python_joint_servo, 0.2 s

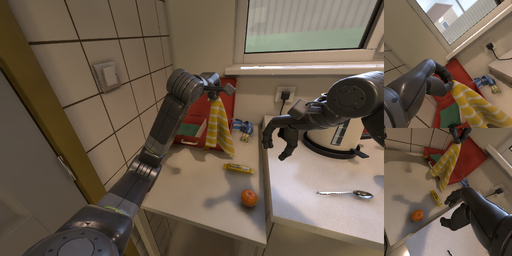R joints 94 -1 -59 70 76 -79 9, 518 157 1043, -8 7 -99, 51 86 2, 38, tips 16 21 124, 24 73 125, 6 74 125, -10 41 66, -21 39 59. L joints 59 43 -7 114 19 -91 27, 567 406 1142, 58 21 -79, -74 -27 -61, 0, tips 17 -43 122, 23 -56 125, 6 -56 124, -10 -43 56, -22 -42 51. Torso joints 227. Base. Head 44 26. Camera 114 67 1338, 60 63 -50, 69 -72 -7
right.servo_j([1.632, -0.022, -1.038, 1.220, 1.325, -1.373, 0.165])
right.gripper.move(0.038)
right.move_thumb(0.016, 0.021, 0.124)
right.move_index(0.024, 0.073, 0.125)
right.move_middle(0.006, 0.074, 0.125)
right.move_ring(-0.010, 0.041, 0.066)
right.move_little(-0.021, 0.039, 0.059)
left.servo_j([1.038, 0.757, -0.123, 1.992, 0.331, -1.584, 0.478])
left.gripper.move(0.000)
left.move_thumb(0.017, -0.043, 0.122)
left.move_index(0.023, -0.056, 0.125)
left.move_middle(0.006, -0.056, 0.124)
left.move_ring(-0.010, -0.043, 0.056)
left.move_little(-0.022, -0.042, 0.051)
torso.move(0.227)
base.move(0.000, 0.000, 0.000)
head.move(0.771, 0.451)

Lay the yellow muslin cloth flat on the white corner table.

right.servo_j([1.640, -0.020, -1.093, 1.193, 1.370, -1.288, 0.267])
right.gripper.move(0.035)
right.move_thumb(0.015, 0.022, 0.124)
right.move_index(0.024, 0.072, 0.125)
right.move_middle(0.006, 0.073, 0.125)
right.move_ring(-0.010, 0.040, 0.065)
right.move_little(-0.021, 0.039, 0.060)
left.servo_j([1.036, 0.757, -0.123, 1.993, 0.331, -1.584, 0.479])
left.move_thumb(0.017, -0.053, 0.118)
left.move_index(0.023, -0.051, 0.123)
left.move_middle(0.005, -0.051, 0.121)
head.move(0.768, 0.451)
